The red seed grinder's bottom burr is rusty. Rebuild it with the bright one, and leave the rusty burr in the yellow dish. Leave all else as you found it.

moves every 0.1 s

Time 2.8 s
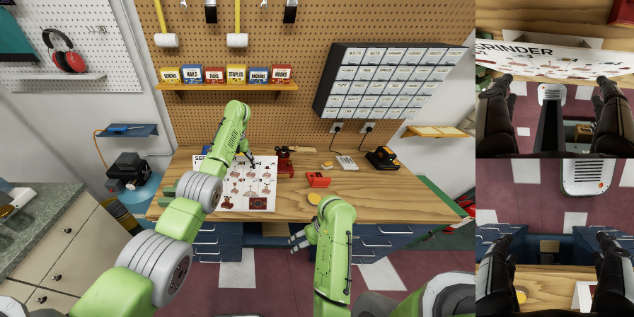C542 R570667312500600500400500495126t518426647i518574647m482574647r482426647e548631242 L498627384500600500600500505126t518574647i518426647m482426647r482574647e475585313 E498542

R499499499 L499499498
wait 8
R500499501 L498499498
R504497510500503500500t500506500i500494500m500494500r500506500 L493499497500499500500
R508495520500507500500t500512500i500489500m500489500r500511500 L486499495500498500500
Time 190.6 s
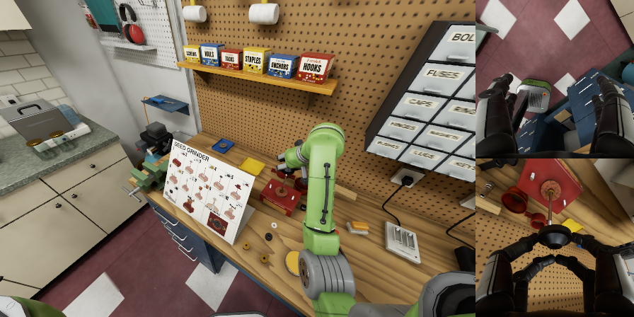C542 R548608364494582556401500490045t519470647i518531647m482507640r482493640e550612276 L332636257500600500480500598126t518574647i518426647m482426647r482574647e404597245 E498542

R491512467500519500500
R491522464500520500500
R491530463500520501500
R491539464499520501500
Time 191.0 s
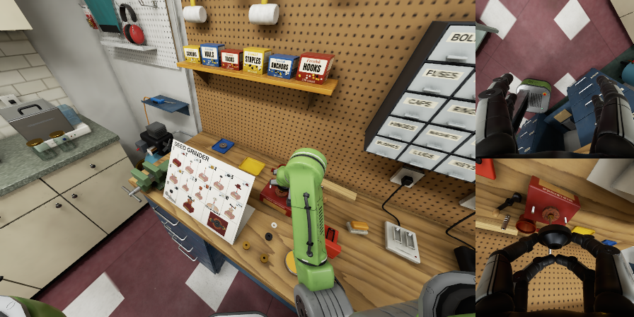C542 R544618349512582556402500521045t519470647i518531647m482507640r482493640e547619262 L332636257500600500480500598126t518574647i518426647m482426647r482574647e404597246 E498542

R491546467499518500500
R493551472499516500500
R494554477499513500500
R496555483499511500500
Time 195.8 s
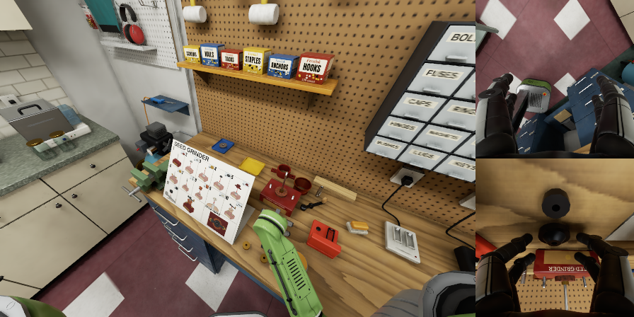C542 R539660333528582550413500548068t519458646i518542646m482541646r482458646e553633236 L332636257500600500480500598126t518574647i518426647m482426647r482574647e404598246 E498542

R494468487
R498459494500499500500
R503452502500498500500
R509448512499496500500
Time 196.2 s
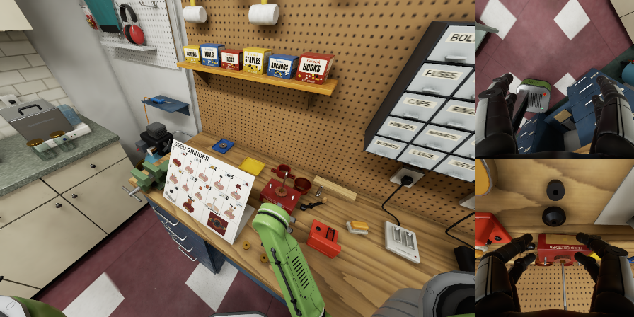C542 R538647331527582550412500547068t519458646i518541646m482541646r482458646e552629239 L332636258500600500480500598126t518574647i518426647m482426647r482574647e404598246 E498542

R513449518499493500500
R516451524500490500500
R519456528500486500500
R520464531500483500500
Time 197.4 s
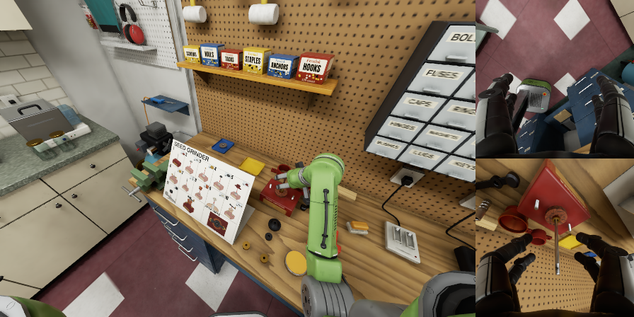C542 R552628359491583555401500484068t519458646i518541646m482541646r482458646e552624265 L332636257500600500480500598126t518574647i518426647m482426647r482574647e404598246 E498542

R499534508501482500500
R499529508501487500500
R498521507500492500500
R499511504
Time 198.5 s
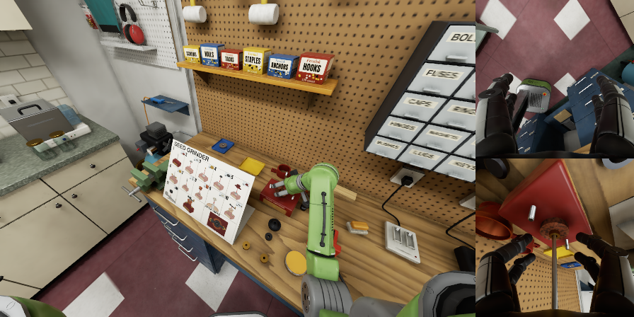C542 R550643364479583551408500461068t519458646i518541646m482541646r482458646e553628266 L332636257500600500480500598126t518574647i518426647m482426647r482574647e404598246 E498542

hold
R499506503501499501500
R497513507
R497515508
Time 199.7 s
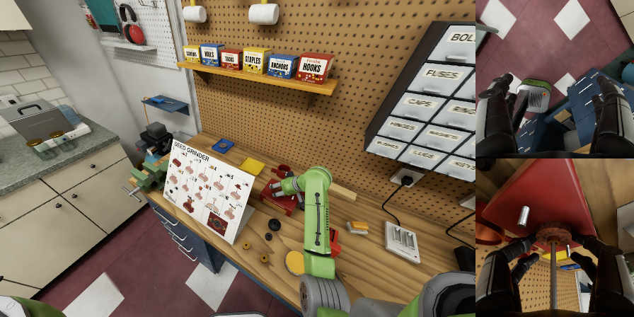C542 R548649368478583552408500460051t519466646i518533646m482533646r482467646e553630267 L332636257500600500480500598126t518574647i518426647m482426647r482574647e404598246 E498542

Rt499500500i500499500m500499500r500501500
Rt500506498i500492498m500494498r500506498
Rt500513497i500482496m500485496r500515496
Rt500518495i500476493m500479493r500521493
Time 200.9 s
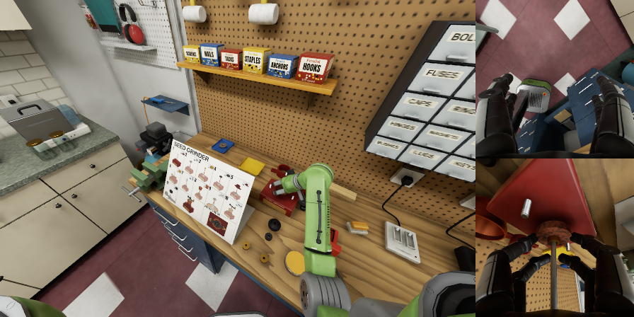C542 R548644368478583552408500460048t519467647i518532647m482515644r482484644e553629267 L332636257500600500480500598126t518574647i518426647m482426647r482574647e404597245 E498542

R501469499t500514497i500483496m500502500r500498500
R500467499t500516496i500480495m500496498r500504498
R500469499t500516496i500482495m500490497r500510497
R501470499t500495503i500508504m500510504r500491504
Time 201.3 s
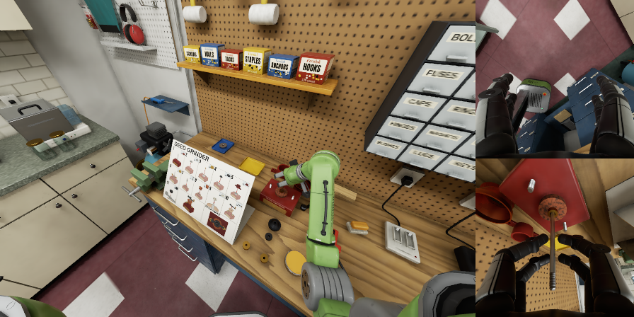C542 R548631368478582552408500460010t519485643i518511642m482511642r482488642e554623272 L332636257500600500480500598126t518574647i518426647m482426647r482574647e404598246 E498542

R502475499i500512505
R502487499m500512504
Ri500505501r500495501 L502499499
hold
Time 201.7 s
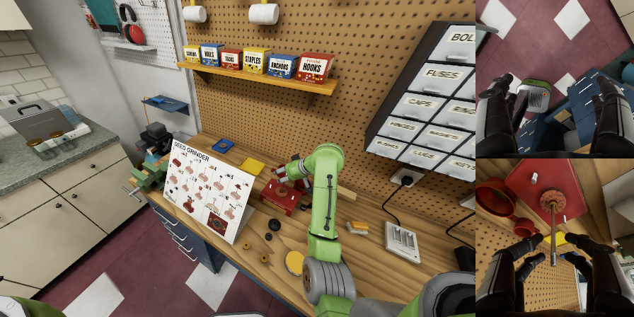C542 R548626368478583552408500460033t519475647i518524647m482524647r482475647e554620274 L332636257500600500480500598126t518574647i518426647m482426647r482574647e404598246 E498542

L501499499
R502508496t500495500i500506500m500506500r500494500
R504520492t500489500i500512500m500512500r500489500
R507529488t500485500i500516500m500516500r500484500
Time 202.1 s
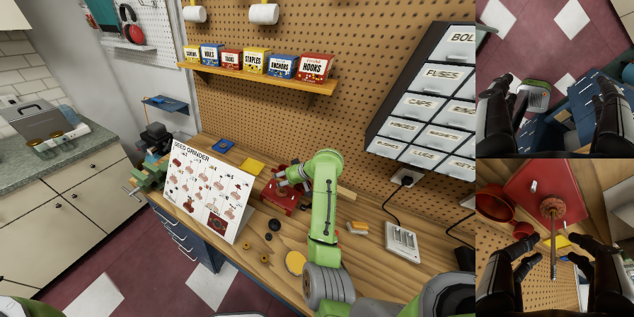C542 R549632366477583552408500460049t519467647i518532647m482532647r482468647e554622271 L332636257500600500480500598126t518574647i518426647m482426647r482574647e404598246 E498542

R508530486
R505526490
R501519498
R499511502
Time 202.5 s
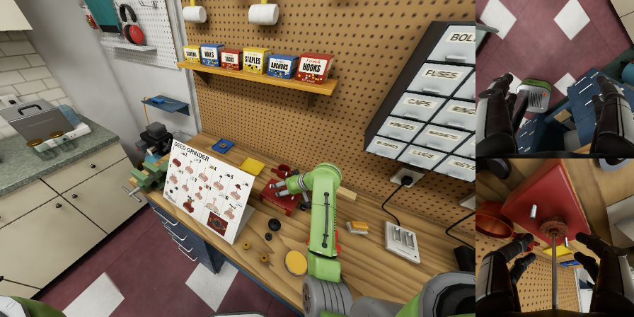C542 R550642364477583552408500460066t519459647i518541647m482541647r482458647e553628265 L332636257500600500480500598126t518574647i518426647m482426647r482574647e404598246 E498542

R500505502
R501502500
hold
hold
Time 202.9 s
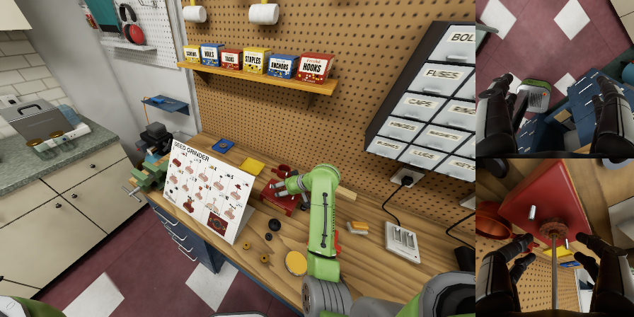C542 R550643364477583552408500460067t519459647i518541647m482541647r482458647e553628265 L332636257500600500480500598126t518574647i518426647m482426647r482574647e404598246 E498542

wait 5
R501500499
hold
hold
R499505502500501500500
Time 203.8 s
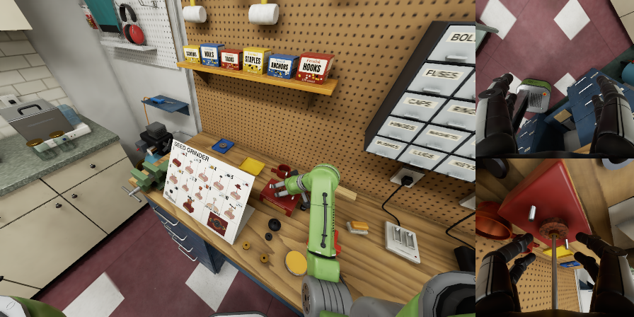C542 R550643364478583552408500460067t519459647i518541647m482541647r482458647e553628265 L332636257500600500480500598126t518574647i518426647m482426647r482574647e404598246 E498542

R498509505
R498511506
R499509505500500499500
R499508505
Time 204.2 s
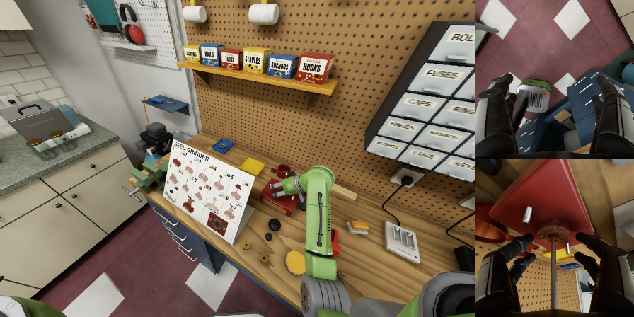C542 R549647367478583552408500461067t519459647i518541647m482541647r482458647e553629266 L332636257500600500480500598126t518574647i518426647m482426647r482574647e404598246 E498542

R499507504
R499505502
hold
Ri500501500
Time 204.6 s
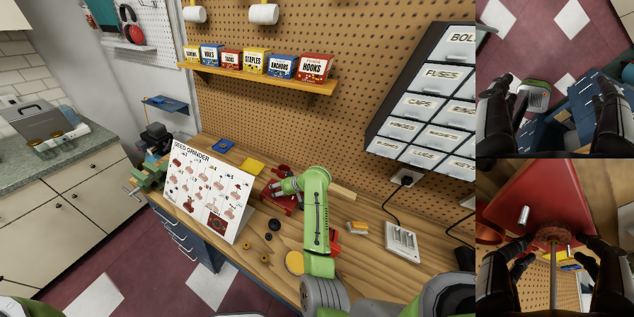C542 R548649368479583552408500461066t519459647i518541647m482541647r482458647e553630267 L332636257500600500480500598126t518574647i518426647m482426647r482574647e404598246 E498542

Rt500503500i500497500m500497500r500503500
Rt500508500i500492500m500492500r500508500
R501501499500500500500t500512500i500488500m500488500r500512500
Rt500512500i500488500m500488500r500512500
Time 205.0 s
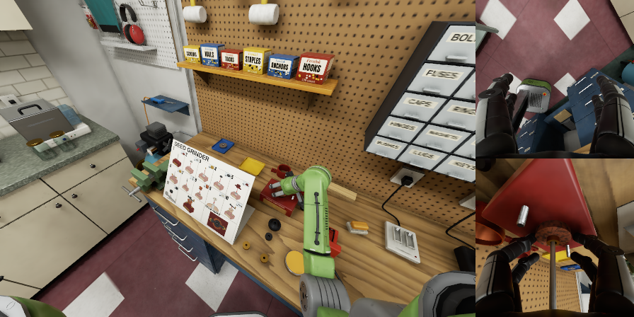C542 R548649368478583551408500461052t519466647i518534647m482533647r482467647e553630267 L332636257500600500480500598126t518574647i518426647m482426647r482574647e404598246 E498542

R502501499t500502499i500492500m500498500r500507500
Rt500507498i500493499m500493498r500507498
Rt500514496i500483496m500485495r500514495
Rt500519495i500476493m500478493r500520493
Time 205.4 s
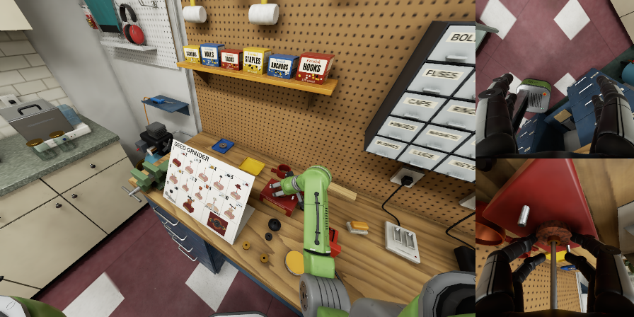C542 R548649368478583551408500461048t519467647i518532646m482520644r482480644e553630267 L332636257500600500480500598126t518574647i518426647m482426647r482574647e404598246 E498542

hold
Rt500523494i500473492m500488496r500512496
Rm500494499r500506499
Rm500497500r500502500
hold
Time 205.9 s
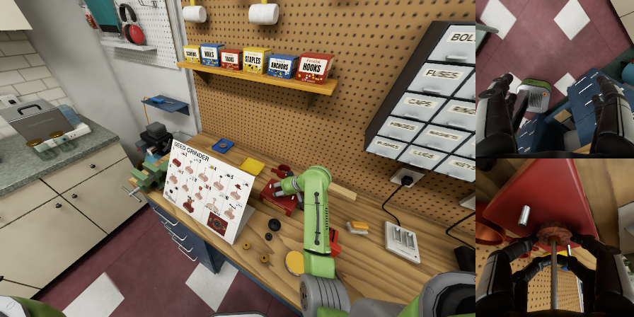C542 R548649368479583551408500461047t519468647i518531646m482507640r482493640e553630267 L332636257500600500480500598126t518574647i518426647m482426647r482574647e404598246 E498542

R501499498
R501492498
R501484498
R500476498
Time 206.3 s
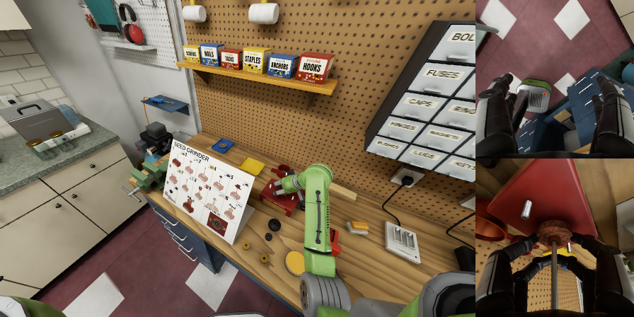C542 R549645368479583551408500461047t519468647i518532646m482507640r482493640e553629267 L332636257500600500480500598126t518574647i518426647m482426647r482574647e404597245 E498542

R500475498
R500474499
R500475499
R500475498
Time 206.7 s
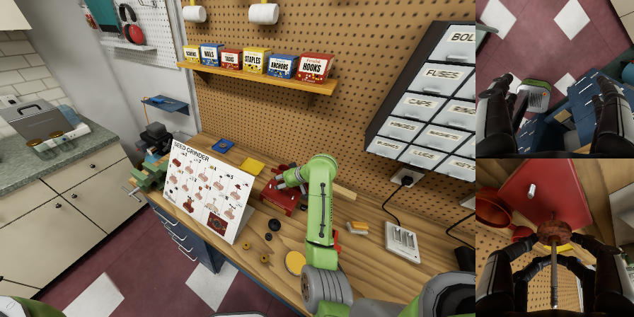C542 R548635368479583552408501461047t519468647i518532646m482507640r482493640e553625270 L332636257500600500480500598126t518574647i518426647m482426647r482574647e404597245 E498542

R500475498
R501475498
R501475498
R500475498
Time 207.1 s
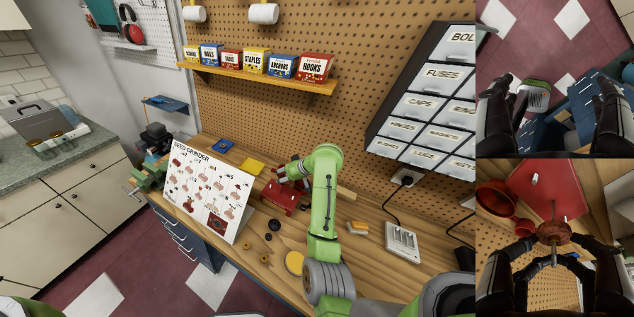C542 R548626368479583552408501461047t519468647i518531646m482507640r482493640e553620273 L332636257500600500480500598126t518574647i518426647m482426647r482574647e404597245 E498542

R500475499
R500476499
R501475498
R501476498
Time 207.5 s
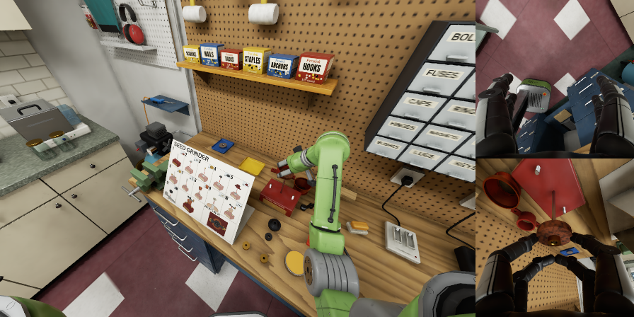C542 R548616368479583552408501461047t519468647i518532646m482507640r482493640e554614276 L332636257500600500480500598126t518574647i518426647m482426647r482574647e404597245 E498542

R500476499
R499478501
R498481504
R496488511500501500500t499518495i500476493m500502501r500498501
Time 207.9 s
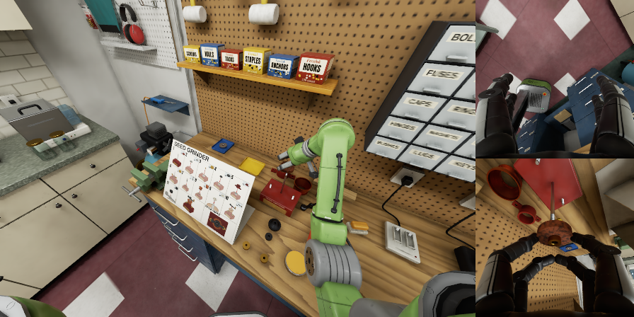C542 R547608370479583551408500461047t519469647i518532646m482507640r482493640e554608280 L332636257500600500480500598126t518574647i518426647m482426647r482574647e404598246 E498542

R493495519t499520494i500474492m500500499r500501500
R488504528500502500500t500521494i500472491m500498499r500502499
R484509534500502500500
R483514536500503500500
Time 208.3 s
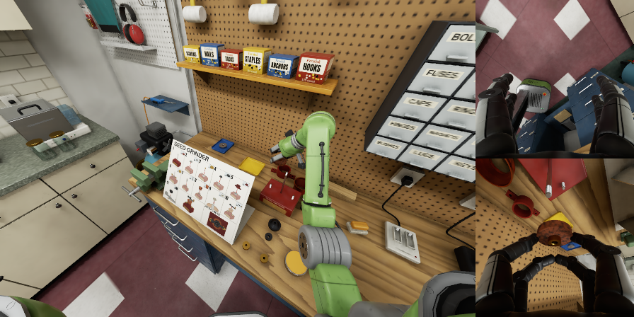C542 R542610382480584551407500463047t519469647i518532646m482507640r482493640e552606288 L332636257500600500480500598126t518574647i518426647m482426647r482574647e404598245 E498542

R483517536501503500500
R483519535501503500500
R483520535502503500500
R484522535502504500500
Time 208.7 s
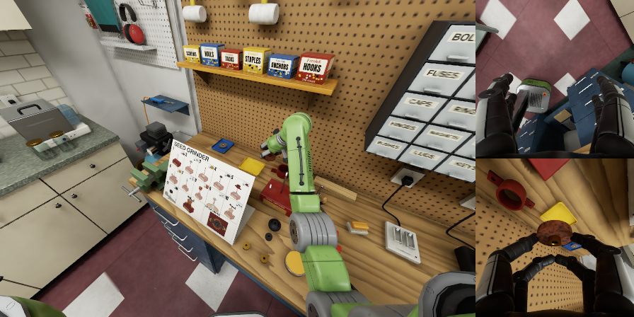C542 R534619397482584552406500467047t519469647i518532646m482507640r482493640e548605297 L332636257500600500480500598126t518574647i518426647m482426647r482574647e404597245 E498542

R484524534501504500500
R485524533501504500500
R485525532501504500500
R486527531502504500500
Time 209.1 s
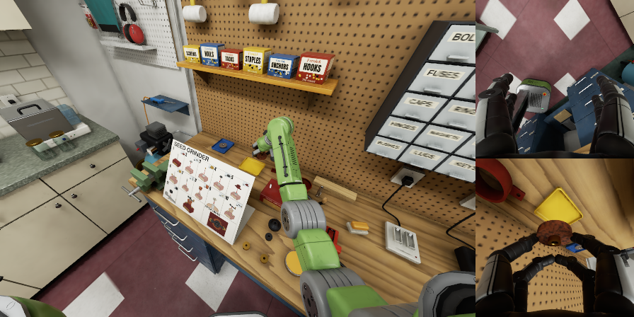C542 R527630412485584552404500472047t519469647i518532646m482507640r482493640e544604305 L332636257500600500480500598126t518574647i518426647m482426647r482574647e404597245 E498542

R486529529502503500500
R487532527501503500500
R488534525501503500500
R491535520
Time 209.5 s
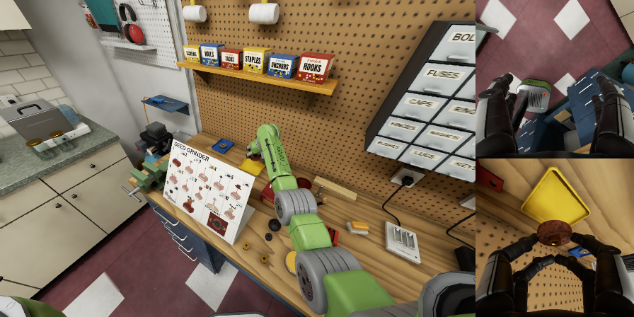C542 R522642422487584553403500476047t519469647i518532646m482507640r482493640e540601313 L332636257500600500480500598126t518574647i518426647m482426647r482574647e404597245 E498542

R494535514502502500500
R497528507
R500520501501501500500
R501510499
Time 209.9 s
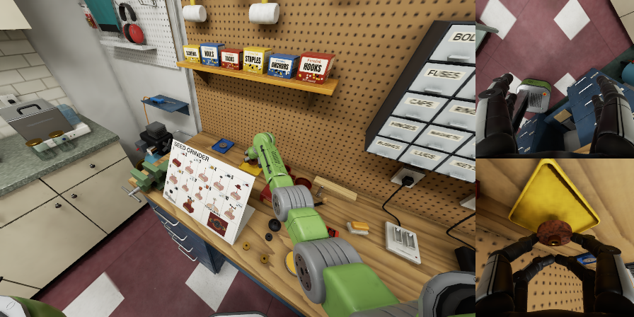C542 R520655426488583554402500478047t519469647i518532646m482507640r482493640e539601316 L332636257500600500480500598126t518574647i518426647m482426647r482574647e405597245 E498542

R501504498
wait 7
R501498498
hold
R501498498
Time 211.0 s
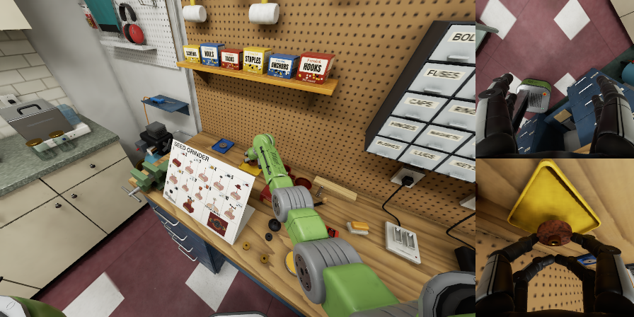C542 R520655426488583554402500478047t519469647i518532646m482507640r482493640e539601315 L332636257500600500480500598126t518574647i518426647m482426647r482574647e405597245 E498542

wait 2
R500503497
R500509497
R500513497
R501512498
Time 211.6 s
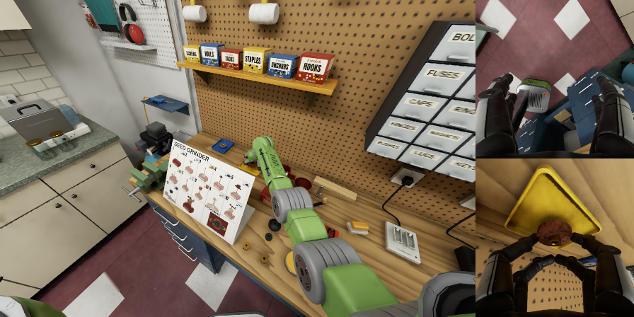C542 R520659426488583554402500478047t519469647i518532646m482507640r482493640e539602315 L332636257500600500480500598126t518574647i518426647m482426647r482574647e405597245 E498542

R501510498
R501508498
hold
hold
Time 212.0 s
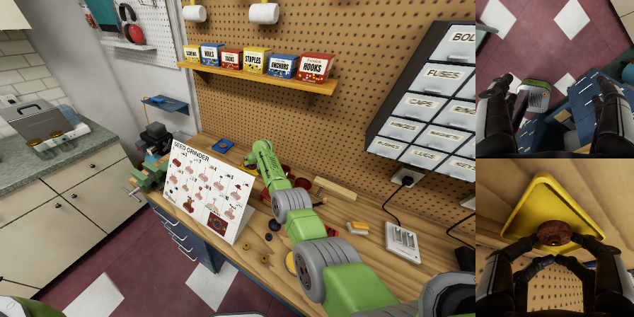C542 R520663426488583554402500478047t519469647i518532646m482507640r482493640e539603315 L332636257500600500480500598126t518574647i518426647m482426647r482574647e404597245 E498542

hold
R501500498t500516496i500479494m500499499
Rt500505499i500493499m500499500r500501500
Rt500499500i500501500m500501500r500499500
Rt500499500i500501500
Rt500498500i500501500m500502500r500498500
Rt500498500i500502500m500503500r500497500
Rt500495500i500506500m500509502r500491502
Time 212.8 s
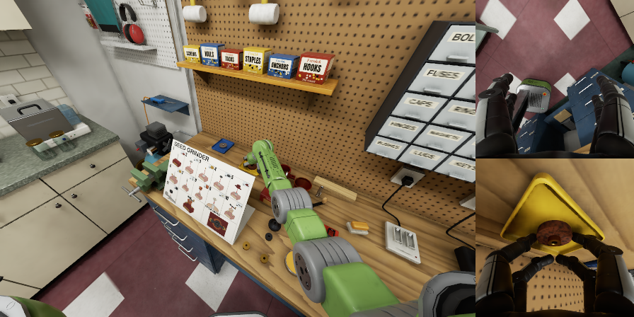C542 R520663426488583554402500478053t519465647i518535646m482509640r482490641e539603316 L332636257500600500480500598126t518574647i518426647m482426647r482574647e405597245 E498542

Rt500490500i500513500m500524505r500476505
Rt500490499i500516499m500528505r500473505
Ri500515500m500523504r500478504
R501499499t500499500i500511500m500513502r500487502
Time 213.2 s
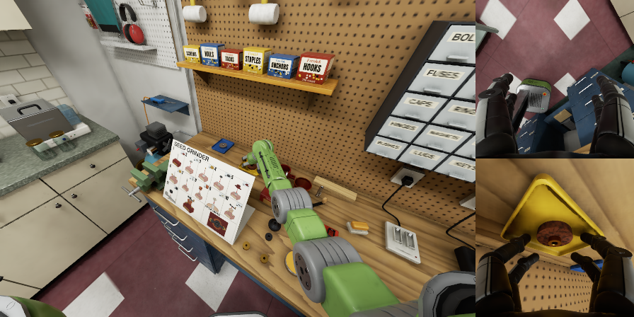C542 R520663426488583554402500478079t519455646i518550646m482537646r482463646e539603316 L332636257500600500480500598126t518574647i518426647m482426647r482574647e404597245 E498542

R501499499t500502500r500494500
Rt500503500i500503500m500503500r500497500
Ri500499500
Ri500498500
Ri500497500
Ri500496500
R501498498i500495500
R502490493i500495500
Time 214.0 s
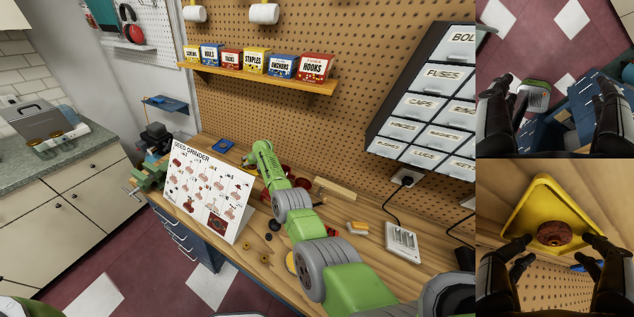C542 R520663426488583554402500478076t519458646i518550646m482542647r482459647e539603315 L332636257500600500480500598126t518574647i518426647m482426647r482574647e405597245 E498542

R504480487i500496500
R505472482i500496500
R506468479i500496500
R506465476i500496500e503510484
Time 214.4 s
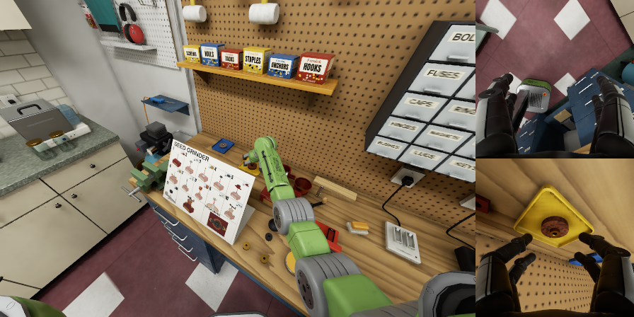C542 R521653419488583555402501478071t519458646i518545646m482542647r482459647e540608309 L332636257500600500480500598126t518574647i518426647m482426647r482574647e404597245 E498542

R507462474e503508485
R511458471499501500500
R517455469499502500500
R523457467499502500500
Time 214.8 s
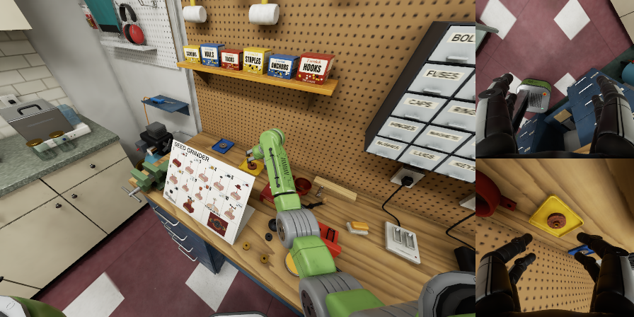C542 R526637408489583555402501479069t519458646i518543646m482542647r482459647e542611301 L332636257500600500480500598126t518574647i518426647m482426647r482574647e405598245 E498542

R529460466500503500500
R535465466499504500500
R539469467499505500500
R542474468499505500500
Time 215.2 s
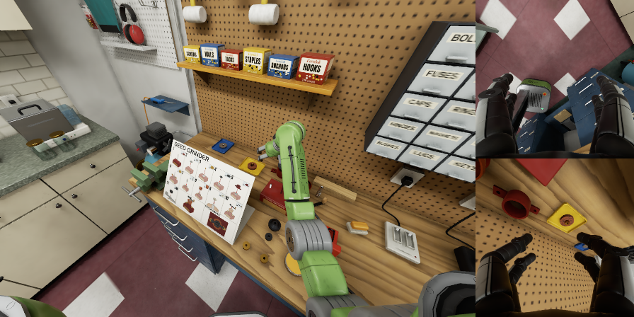C542 R537623396491583555401501484069t519458646i518543646m482542647r482459647e547611294 L332636257500600500480500598126t518574647i518426647m482426647r482574647e404598245 E498542

R545478468499505500500
R548482468499506500500
R549485468499507500500
R549487467499508500500
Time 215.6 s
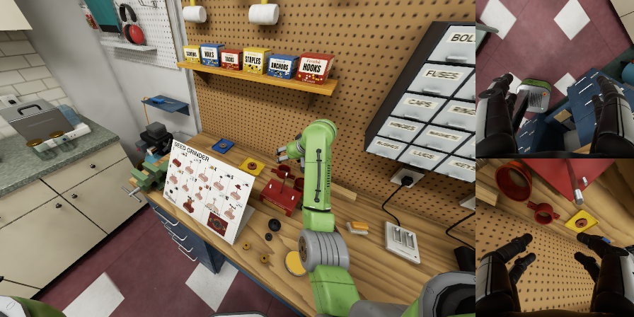C542 R558614382497583556400501493069t519458646i518543646m482542647r482458647e554611287 L332636257500600500480500598126t518574647i518426647m482426647r482574647e404598245 E498542

R550489467500509500500
R550491467500510500500
R550492467499510500500
R550493467499511500500
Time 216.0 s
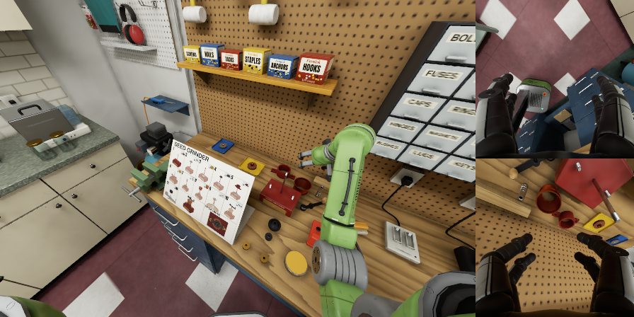C542 R578610369504583556400500506069t519458646i518543646m482542647r482458647e560611279 L332636257500600500480500598126t518574647i518426647m482426647r482574647e404598246 E498542

R549494466499512500500
R548495465500512500500e512500485
R548495465500513500500e511501487
R548495464499514500500e512502489
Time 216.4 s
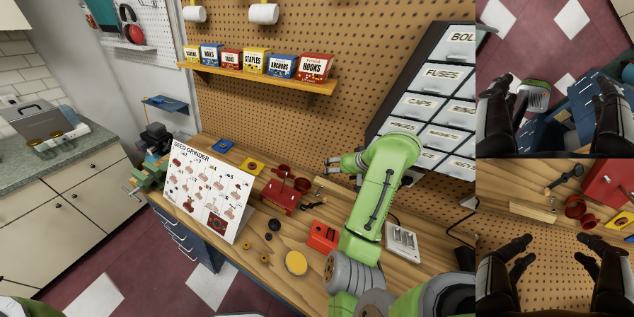C542 R598608355513583555403500523069t519458646i518543646m482542647r482459647e565610272 L332636257500600500480500598126t518574647i518426647m482426647r482574647e404597246 E498542

R547495463499514500500e513502491 Le500499500
R546495463500514500500
R545495462500514499500
R544495460499515499500
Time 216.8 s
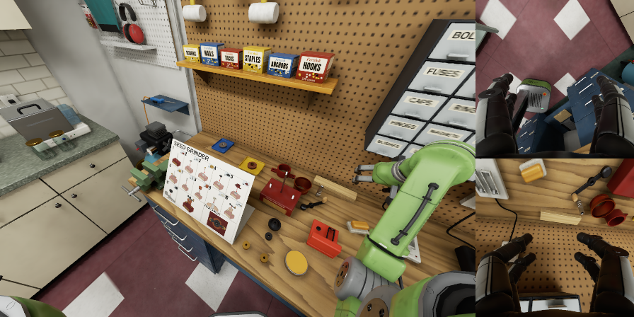C542 R615605342522583552408500540069t519458646i518543646m482542647r482458647e570610268 L332635257500600500480500598126t518574647i518426647m482426647r482574647e404597246 E498542

R543495460499516500500
R542494460500516500500
R541494459500516500500
R540493458500516499500
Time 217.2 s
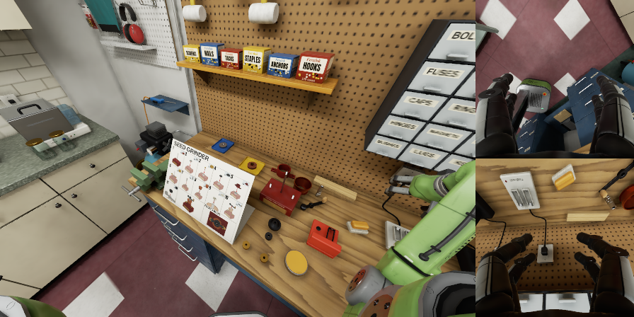C542 R635603323534583545421499561069t519458646i518543646m482542647r482459647e574608263 L332635257500600500480500598126t518574647i518426647m482426647r482574647e404597246 E498542

R540493457500515499500
R539492456500515499500
R538491455499515500500
R536491455499515500500
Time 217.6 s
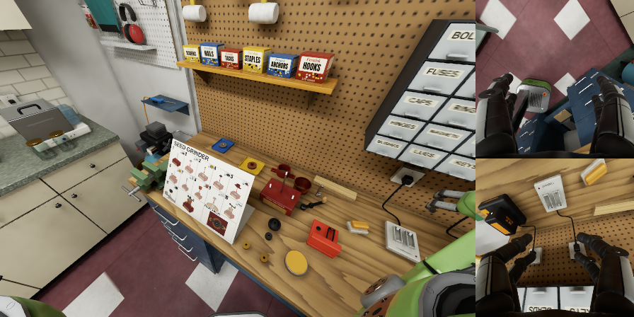C542 R649600308542583538433500575069t519458646i518543646m482542647r482458647e579605259 L332635257500600500480500598126t518574647i518426647m482426647r482574647e404597246 E498542

R535490455500515499500
R534490454500514499500
R533489453500513499500
R532488452499513500500
